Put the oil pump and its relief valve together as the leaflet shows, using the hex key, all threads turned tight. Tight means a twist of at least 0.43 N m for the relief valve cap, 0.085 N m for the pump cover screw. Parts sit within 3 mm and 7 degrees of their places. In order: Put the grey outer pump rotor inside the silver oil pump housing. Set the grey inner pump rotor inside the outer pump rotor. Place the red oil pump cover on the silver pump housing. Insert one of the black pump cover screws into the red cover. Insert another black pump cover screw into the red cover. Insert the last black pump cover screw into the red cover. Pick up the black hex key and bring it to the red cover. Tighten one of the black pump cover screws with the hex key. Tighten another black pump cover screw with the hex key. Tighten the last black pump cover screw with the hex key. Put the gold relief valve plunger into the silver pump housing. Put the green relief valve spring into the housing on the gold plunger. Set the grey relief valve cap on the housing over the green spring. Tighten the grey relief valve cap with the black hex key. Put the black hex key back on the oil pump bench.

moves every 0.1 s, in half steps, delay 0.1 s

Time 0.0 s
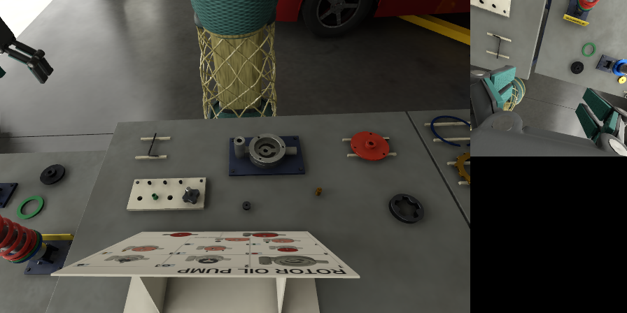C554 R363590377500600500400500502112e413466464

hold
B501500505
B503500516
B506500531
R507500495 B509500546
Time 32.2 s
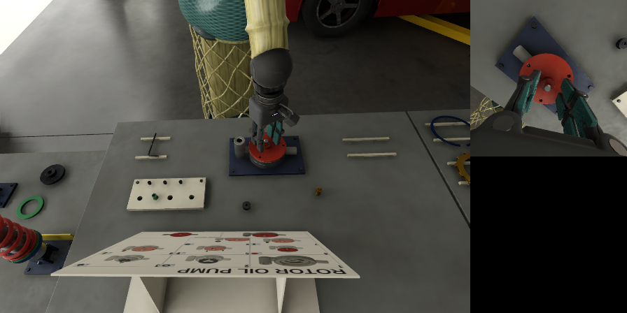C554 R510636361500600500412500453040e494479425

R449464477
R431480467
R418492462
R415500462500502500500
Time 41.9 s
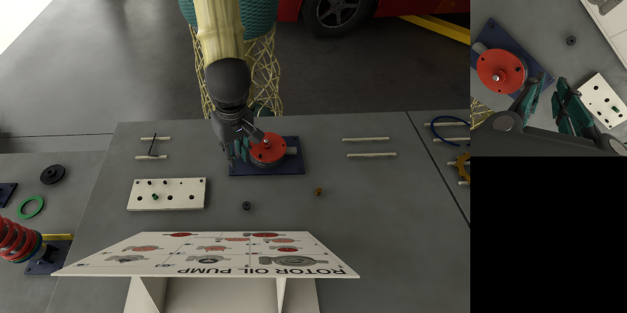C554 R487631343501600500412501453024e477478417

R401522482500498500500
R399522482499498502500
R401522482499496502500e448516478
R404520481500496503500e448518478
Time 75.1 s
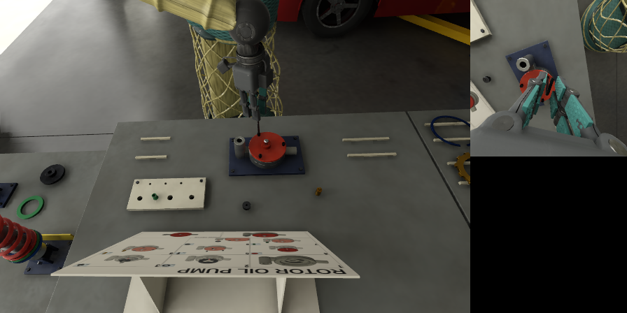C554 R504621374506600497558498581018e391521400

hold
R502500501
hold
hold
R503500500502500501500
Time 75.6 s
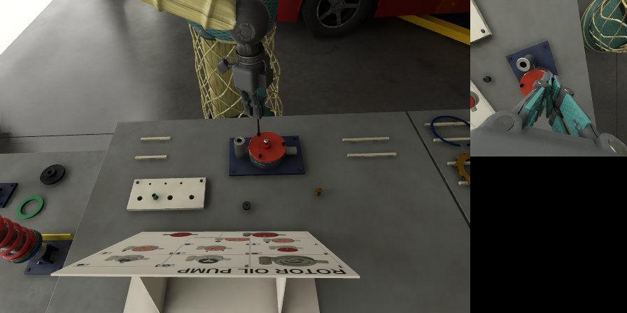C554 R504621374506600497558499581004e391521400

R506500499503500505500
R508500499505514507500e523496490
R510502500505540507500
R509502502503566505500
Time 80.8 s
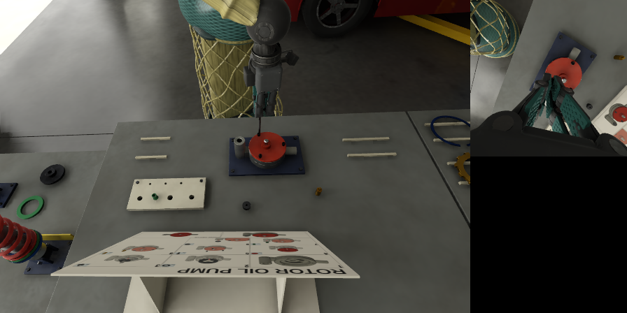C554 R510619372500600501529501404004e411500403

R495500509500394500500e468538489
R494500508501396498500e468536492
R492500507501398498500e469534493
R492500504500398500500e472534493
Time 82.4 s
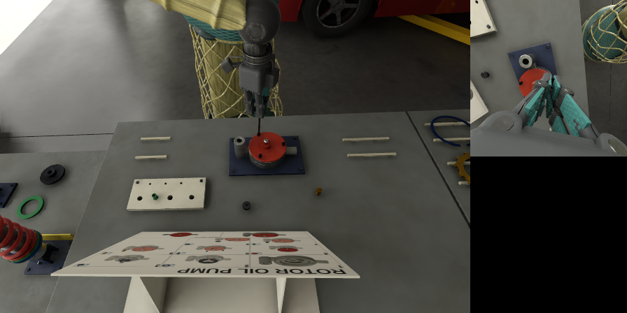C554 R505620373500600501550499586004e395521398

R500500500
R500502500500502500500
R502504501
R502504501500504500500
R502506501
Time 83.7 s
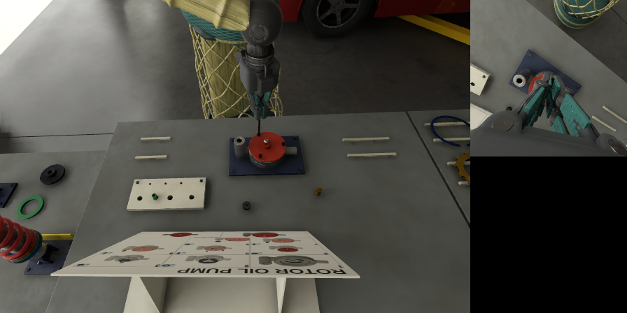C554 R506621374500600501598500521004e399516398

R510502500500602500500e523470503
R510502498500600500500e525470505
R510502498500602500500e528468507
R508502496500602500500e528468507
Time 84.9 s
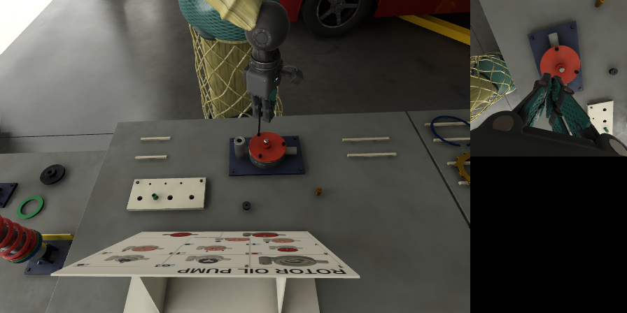C554 R509621370501600501440501420004e418493405

R494502495499606502500e548454526
R491502495500606500500e554452529
R490502500500606500500e560452531
R490502502500608503500e566452533
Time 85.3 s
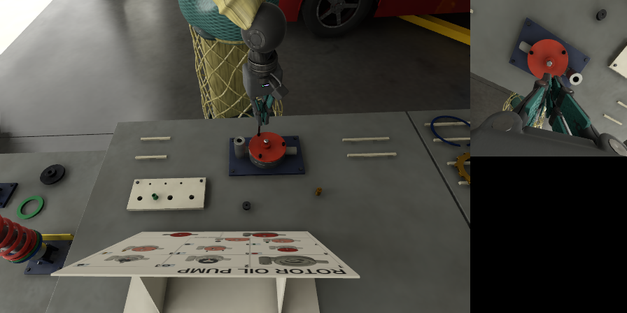C554 R507621369501600501401501489004e428483411

R492502504500608503500e569456535
R493502505499606502500e573460536
R494502508499606502500
R494502508499590502500
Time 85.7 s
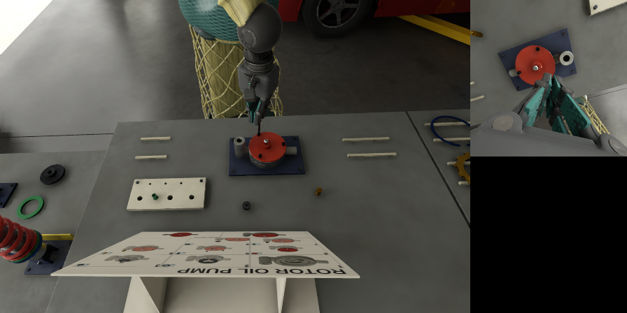C554 R505621369501600501425500566004e443474418

R498502506500570503500
R499502504502542501500
R502502501500516500500
Re498500499
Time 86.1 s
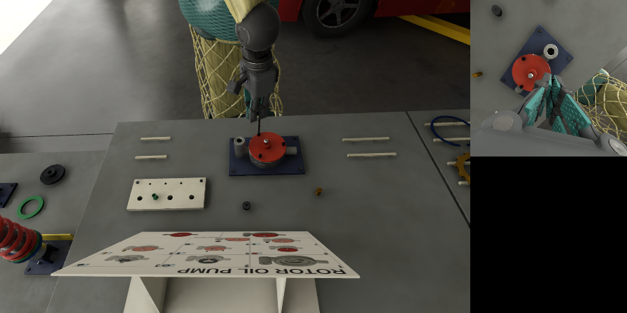C554 R505621370500600501461499592004e455468424

hold
hold
R500500500
R500498500500492500500
R501494498500484500500
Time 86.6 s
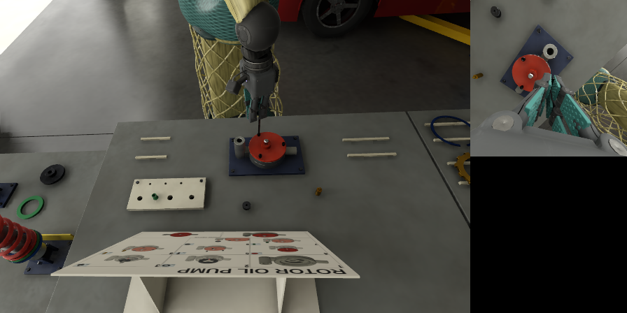C554 R505621370500600501462500592004e455468424

R503492497500462500500
R504490495500438500500e450516480
R507494495500416500500e433528469
R508498493500398500500e425538462
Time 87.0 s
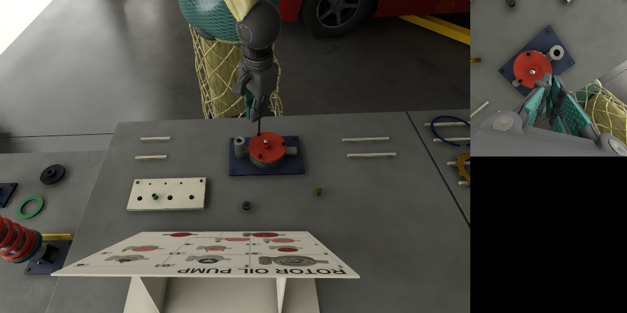C554 R505620370500600501443499582004e448470422

R508500496500392500500e426544461
R510500498501390498500e429548460
R510500500501388498500e432550463
R510502503500390500500e440552466
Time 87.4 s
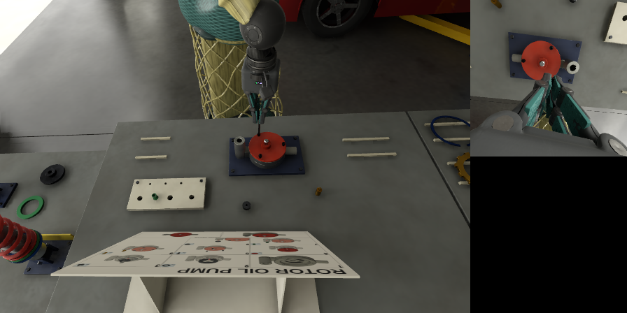C554 R507620369500600501402500518004e432479414

R510500503500390500500e446550469
R511500506500390500500e451548471
R508500509501390498500e455546476
R504500511501390498500e458546479
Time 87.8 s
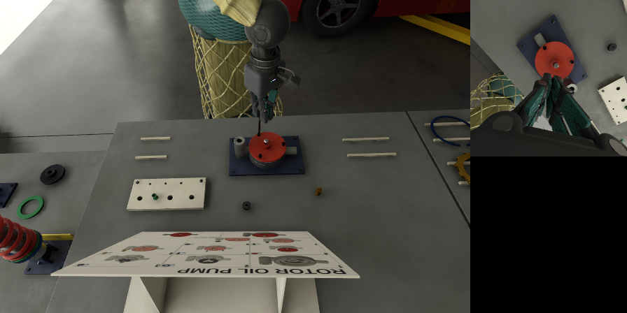C554 R509620369500600501422500438004e420490407

R504500511500388500500e460546480
R502500510498390499500e463544483
R501500511501392498500e464542484
R498498512500394500500e467538486
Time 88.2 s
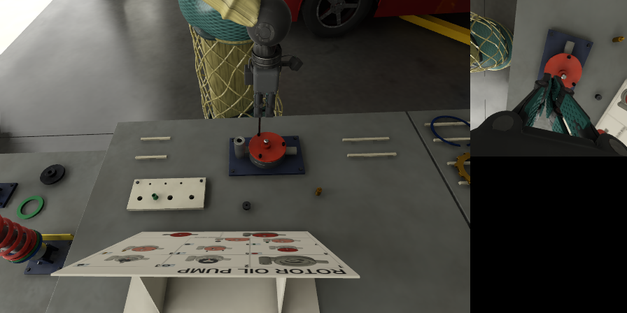C554 R510620372500600501506501400004e411500402

R495502509500394500500e470536489
R494500508500394500500e471536492
R492500507500396500500e472536493
R492500504500398500500e474532494
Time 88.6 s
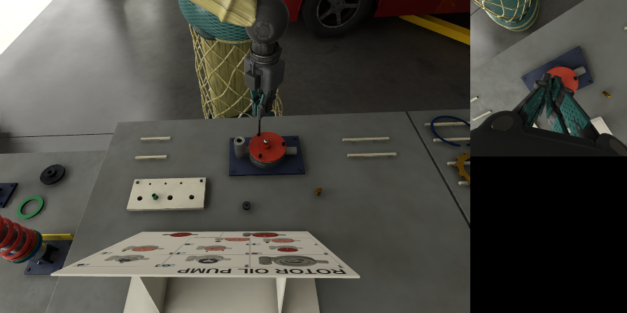C554 R509620374500600501577500436004e404508400

R492500504501400498500e475530495
R493500502500398500500e475530495
R493500499500398500500
R491500498500400500500e481528495
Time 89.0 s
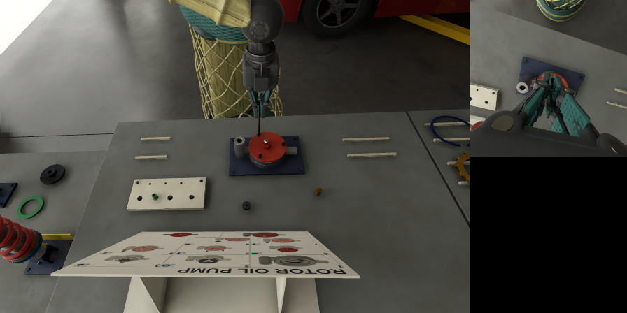C554 R507620374500600501600500509004e399515399

R494498495500402500500e481528495
R494500495500408500500e485524496
R497502495500424500500e493518497
R500504497500458500500
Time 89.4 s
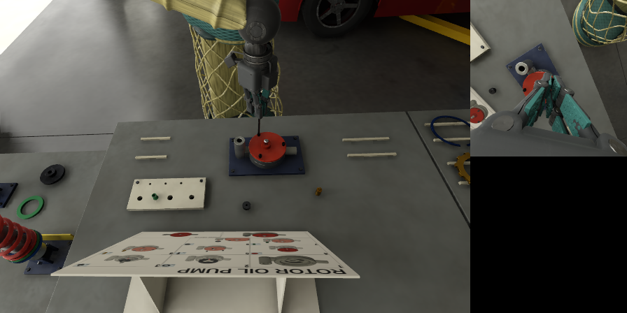C554 R505620373500600501567499574004e395521398

R500506500500488500500
R502506501
R502504501500504500500
R502504501500512500500
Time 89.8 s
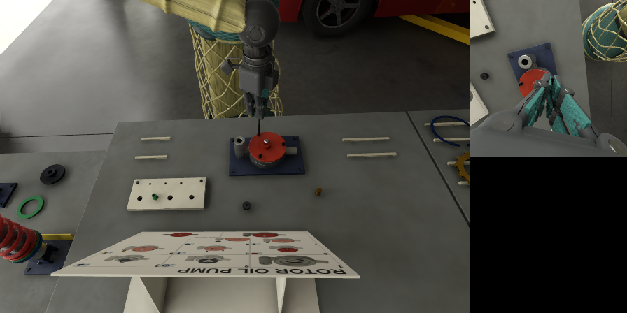C554 R505621373500600501552499586004e395523397

R502504504500530500500
R503502505500562500500e506488502
R507502508500586500500
R508502506500596500500e519478502
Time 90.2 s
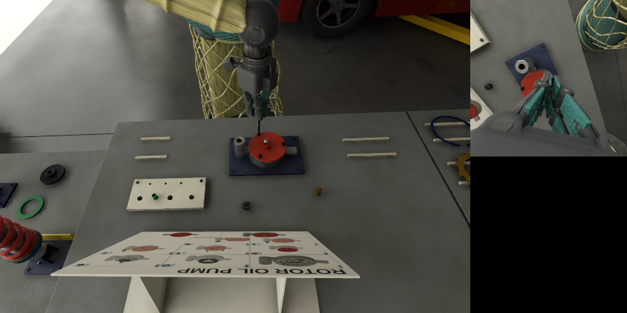C554 R505621373501600501572499569004e395521398

R509502505502600501500e520478501
R510502503502600501500e523478500
R510502500500600500500e523474503
R510502500500602500500e523472503
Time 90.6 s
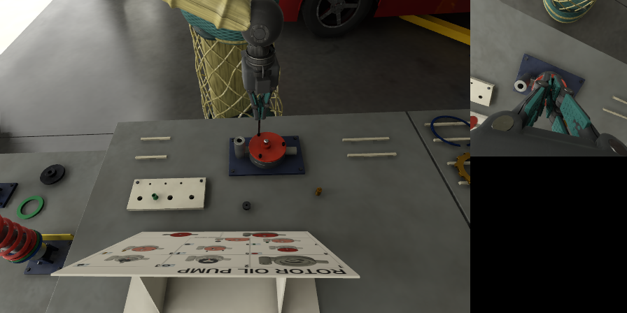C554 R507621374500600501599500511004e400515398

R510502498500602500500e525472505
R509502495500604500500e526470506
R508502493501604498500e528468507
R508502493500606500500e529464508
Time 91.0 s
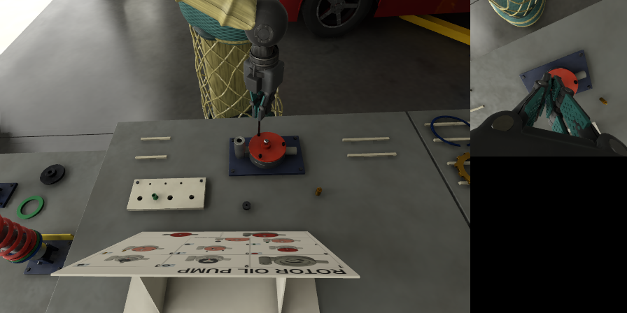C554 R509621373500600501571501430004e405509399

R506502492500608500500e531464510
R502502491500608500500e531464512
R500502490500610500500e531462515
R498502490499610502500e536460516
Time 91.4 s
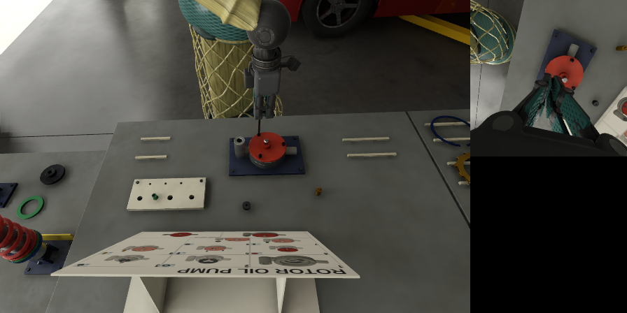C554 R510622372500600501497501400004e412501402

R496502492499610502500e539456519
R495502493499608502500e542454521
R494502495499608502500e547452525
R493502497499608502500e550452528
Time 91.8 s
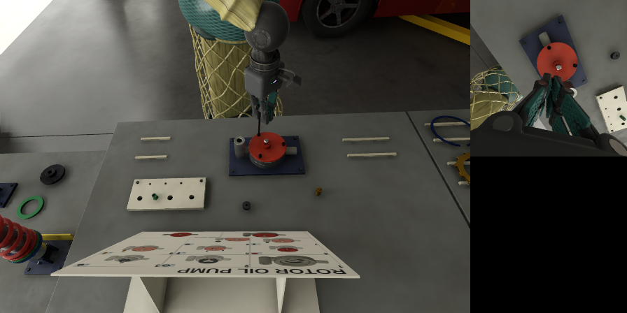C554 R509622370500600501423501436004e420492406

R491502498500608500500
R490502500500610500500
R490502502500610503500e568452534
R492502507500610503500e570454534
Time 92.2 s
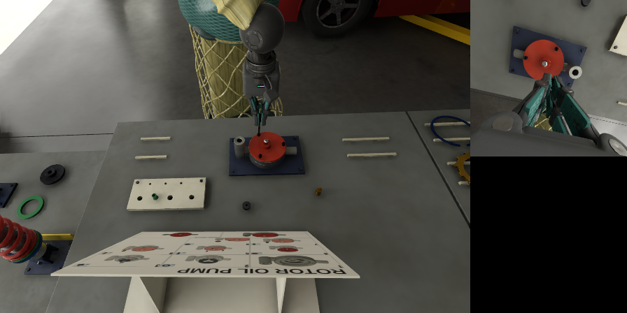C554 R507622369501600501401501515004e431481413

R494502508499608502500e578456537
R494502508499596502500
R498502506500574500500
R499502504502548501500
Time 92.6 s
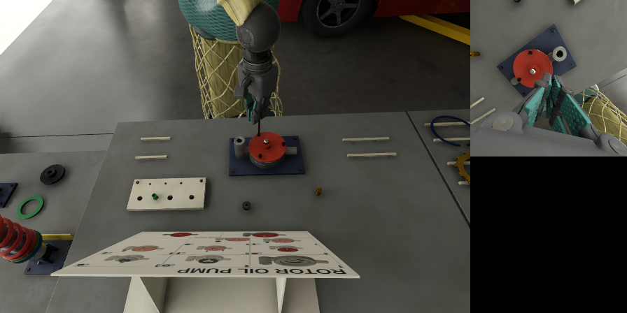C554 R505622370501600501442500582004e446472420

R500502503502520501500
hold
hold
R501498498499494502500
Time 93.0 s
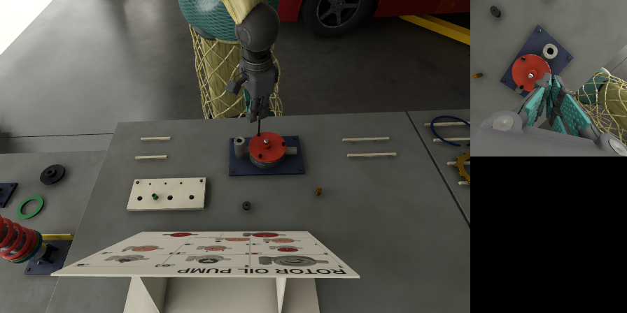C554 R505622371501600501462499592004e451470423

R501494498499484502500
R503490497500464500500e466510488
R503490497500442500500e447518480
R504494495500418500500e434530470
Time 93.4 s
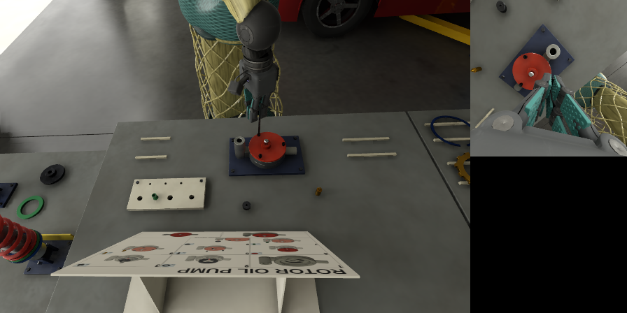C554 R505621370500600501449499586004e448470422

R508498493500398500500
R509500495501392498500
R510502498501390498500e429552460
R510500500500388500500e433554461
